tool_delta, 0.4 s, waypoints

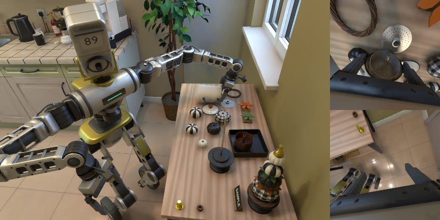R -237 667 392, 29 96 -8, -27 0 -96, 108. L 289 776 1097, -31 95 6, -20 0 -98, 101. Base. Camera 831, -5 62 78, 100 8 0

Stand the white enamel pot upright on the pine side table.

R500500500 L482500482500500500497
